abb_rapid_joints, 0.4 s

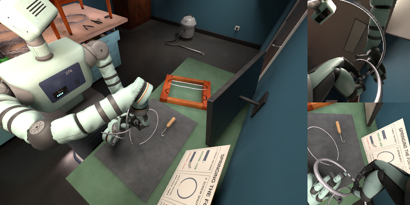R joints 100 17 -64 64 135 -136 92, 475 31 308, -53 -36 -77, 74 25 -63, 0, tips 15 31 92, 16 42 92, 6 38 53. L joints 29 3 -47 87 20 110 -105, 462 65 306, 87 38 33, 43 -23 -87, 0, tips 14 -31 90, 16 -42 92, 6 -38 53. Torso joints 261. Base. Camera 725 -188 834, -37 54 -76, 82 57 1
T_ROB_R: MoveAbsJ [100.0,17.3,-63.7,64.3,135.4,-135.7,92.4], vmax, fine, tool0;
T_ROB_R: g_MoveTo 0.0;
T_ROB_R: Set_thumb [15.2,30.7,92.1];
T_ROB_R: Set_index [16.1,41.9,92.2];
T_ROB_R: Set_middle [5.5,37.9,52.5];
T_ROB_L: MoveAbsJ [29.1,3.1,-47.5,87.3,20.1,110.4,-104.6], vmax, fine, tool0;
T_ROB_L: g_MoveTo 0.0;
T_ROB_L: Set_thumb [14.4,-31.2,90.3];
T_ROB_L: Set_index [16.1,-41.9,91.6];
T_ROB_L: Set_middle [5.8,-38.0,52.6];
Set_torso [260.6];
Set_base [0.0,0.0,0.0];

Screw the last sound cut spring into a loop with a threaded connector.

T_ROB_R: MoveAbsJ [100.0,17.0,-63.7,64.2,135.3,-135.5,92.5], vmax, fine, tool0;
T_ROB_R: Set_thumb [18.1,51.7,77.1];
T_ROB_R: Set_index [21.1,24.0,75.2];
T_ROB_R: Set_middle [5.5,37.9,52.7];
T_ROB_L: MoveAbsJ [29.1,3.0,-47.5,87.2,20.1,110.4,-104.5], vmax, fine, tool0;
T_ROB_L: Set_thumb [18.1,-50.3,75.2];
T_ROB_L: Set_index [19.1,-27.9,81.6];
T_ROB_L: Set_middle [5.8,-38.0,52.8];
Set_base [0.0,0.1,0.0];
